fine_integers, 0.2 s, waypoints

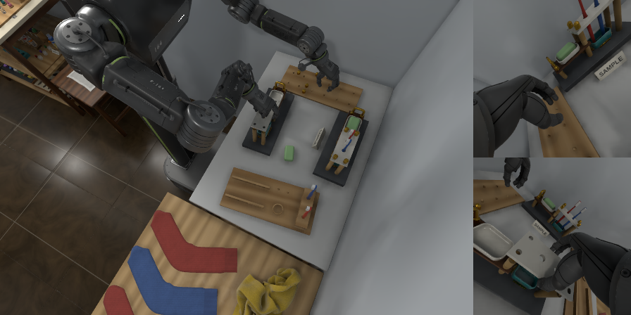R 401 48 152, 0 0 -100, 100 6 0, 54, tips 13 8 104, 20 74 105, 6 74 105, -9 35 47, -18 35 43. L 553 270 121, 0 0 -100, -100 1 0, 24, tips 12 -21 104, 20 -58 105, 6 -58 106, -8 -34 56, -18 -33 50. Base. Camera 613 -443 978, -25 32 -92, 88 46 -8
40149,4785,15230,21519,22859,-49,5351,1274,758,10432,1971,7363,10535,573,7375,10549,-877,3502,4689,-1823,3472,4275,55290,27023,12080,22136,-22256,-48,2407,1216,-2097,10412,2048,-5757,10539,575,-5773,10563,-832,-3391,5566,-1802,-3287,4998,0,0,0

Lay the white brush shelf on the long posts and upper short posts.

40240,4635,15260,21523,22861,-50,3899,1369,2028,10339,1908,6766,10536,570,6664,10487,-850,3480,4710,-1777,3429,4352,55313,27008,12076,22139,-22260,-65,2454,1216,-2106,10412,2045,-5728,10538,572,-5830,10562,-836,-3406,5570,-1756,-3322,4906,-3,-7,-1
